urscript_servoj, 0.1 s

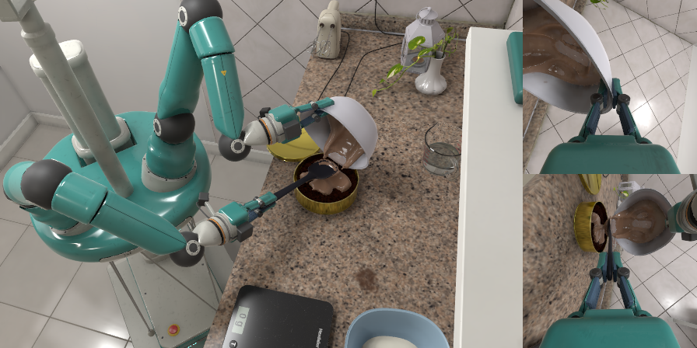R joints -34 55 90 81 53 -41, 405 297 137, -25 93 -27, -7 26 96, 7. L joints 7 3 138 -111 101 70, 331 502 272, 5 100 2, -33 0 94, 6. Torso joints 547. Camera 960 66 989, -58 23 -78, 47 88 -9
servoj([-0.6015, 0.9664, 1.5697, 1.4093, 0.9200, -0.7094]) # right
rq_move(237) # right
servoj([0.1146, 0.0597, 2.4120, -1.9321, 1.7602, 1.2154]) # left
rq_move(239) # left
set_torso([0.547])

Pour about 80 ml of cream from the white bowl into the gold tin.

servoj([-0.6143, 1.0012, 1.6178, 1.5073, 0.9232, -0.8273]) # right
rq_move(254) # right
servoj([0.1350, 0.0366, 2.3997, -1.9564, 1.7399, 1.1879]) # left
rq_move(255) # left
